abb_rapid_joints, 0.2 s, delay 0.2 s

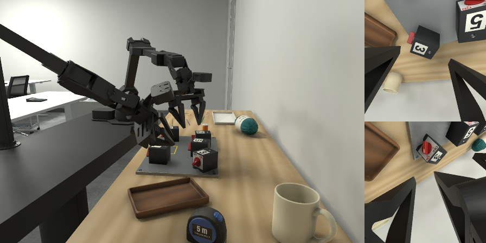R joints 45 15 111 -19 4 54, 441 -91 135, 56 54 -62, -32 84 44, 26. L joints 47 33 65 -4 59 15, 471 50 146, 30 -24 -92, 55 83 -3, 66. Camera 612 -714 341, -21 95 -24, 98 22 0
T_ROB_R: MoveAbsJ [45.3,14.6,110.6,-18.8,3.6,53.9], vmax, fine, tool0;
T_ROB_R: g_MoveTo 26.0;
T_ROB_L: MoveAbsJ [46.7,33.1,65.4,-3.7,59.3,14.8], vmax, fine, tool0;
T_ROB_L: g_MoveTo 66.0;

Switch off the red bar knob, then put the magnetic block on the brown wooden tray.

T_ROB_R: MoveAbsJ [40.9,26.1,109.9,-25.7,-19.2,56.7], vmax, fine, tool0;
T_ROB_L: MoveAbsJ [44.7,35.8,65.9,-1.7,50.7,5.6], vmax, fine, tool0;
